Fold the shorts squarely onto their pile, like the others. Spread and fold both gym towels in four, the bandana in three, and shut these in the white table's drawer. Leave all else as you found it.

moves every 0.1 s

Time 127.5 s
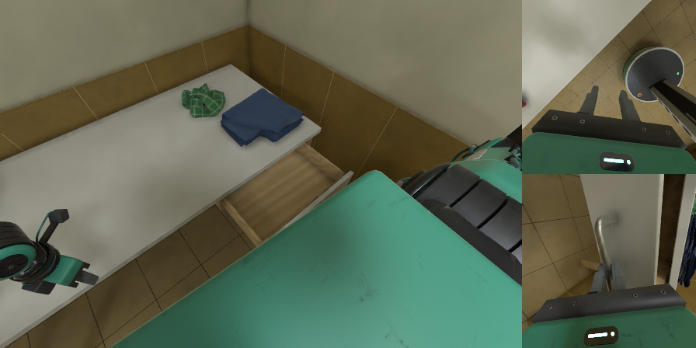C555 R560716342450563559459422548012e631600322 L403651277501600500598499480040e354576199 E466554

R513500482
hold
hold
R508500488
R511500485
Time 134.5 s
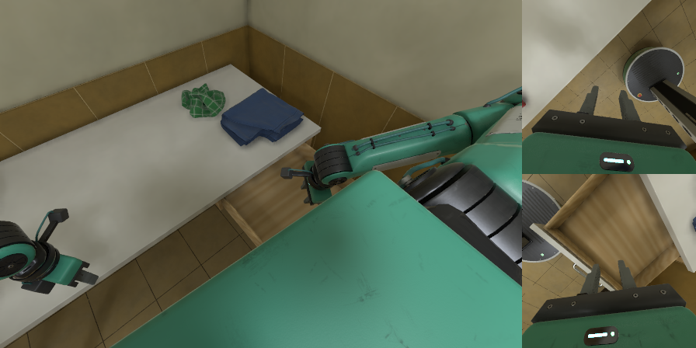C555 R539657340492598520488479597035e632576332 L402651278501600500598500480040e354576200 E466554

R473486512493511498500e479537514
R473486512493511498500
R473486511492510498500
R473485512493510498500
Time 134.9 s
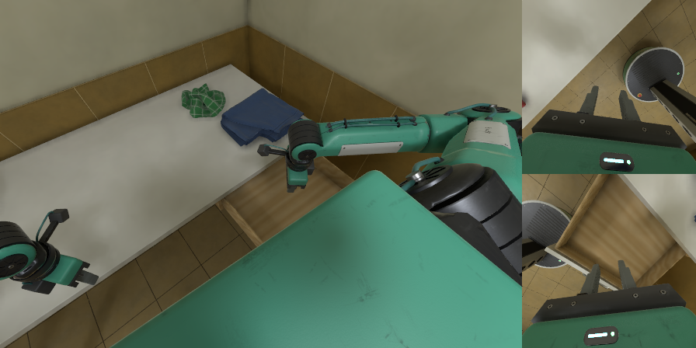C555 R527651346497600509503491600035e621592338 L403651277501600500598500480040e354576200 E466554

R473485512493511498500
R475487511493510498500
R485492506496506499500
R495496501
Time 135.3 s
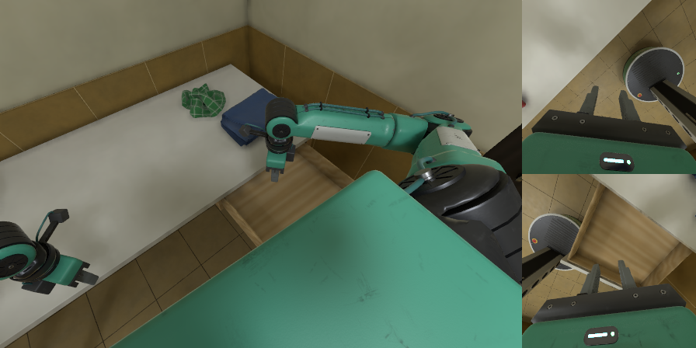C555 R517646350501600500517500599035e609601343 L403651277501600500598499480040e354576200 E466554

hold
hold
hold
hold
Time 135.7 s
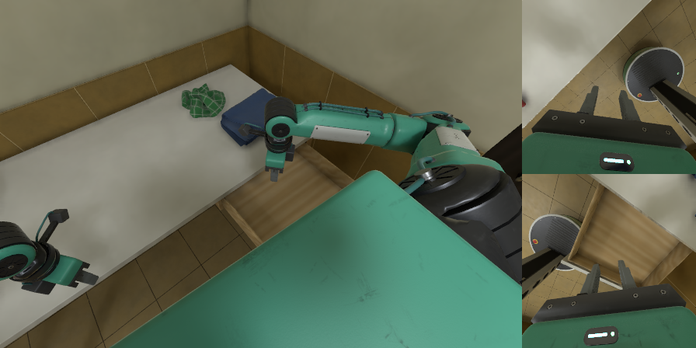C555 R517646350500600500517500599035e609601344 L403651277501600500598500480040e354576200 E466554

R500501500
R501501499
hold
hold
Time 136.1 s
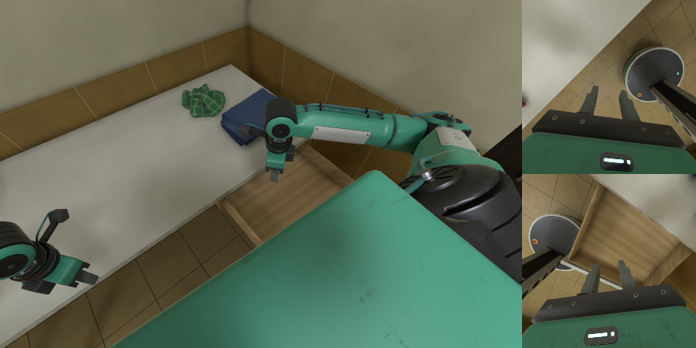C555 R517647350500600500517500599035e609601343 L403651277501600500598499480040e354576200 E466554

hold
hold
B502504501
B505511502
B509519502
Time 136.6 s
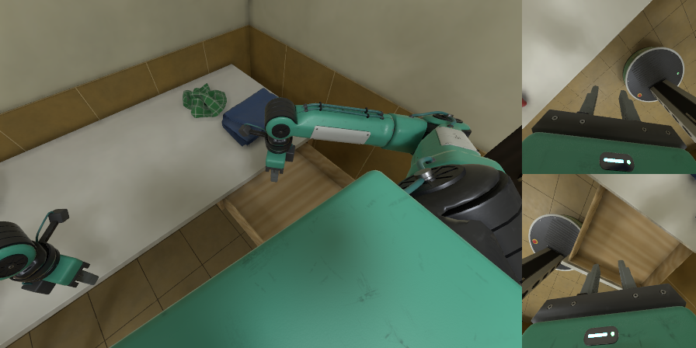C555 R516647350500600500517500599035e608601343 L402651277500600500598500480040e352576200 E466554

B512526503
B515533505
B518539506
B521545507
